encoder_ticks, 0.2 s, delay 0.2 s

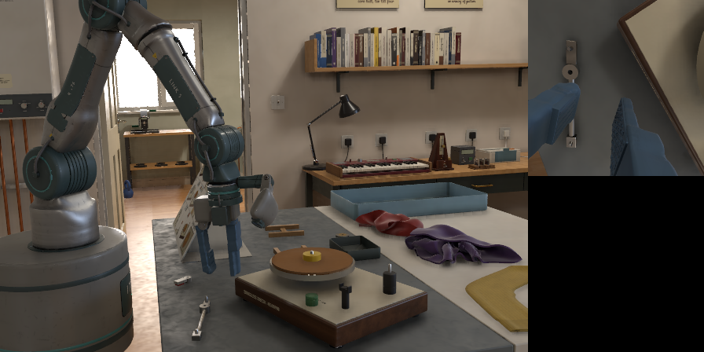R joints 38 24 122 2 31 73, 397 -280 100, 6 -2 -100, 92 -38 6, 36. Torso joints 152. Base. Camera 293 -1330 460, 16 97 -16, 99 -17 -3
2478,2317,3432,2067,2403,2879,36,152,0,0,2048

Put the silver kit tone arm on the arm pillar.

2496,2328,3541,2094,2286,2698,36,152,0,0,2048
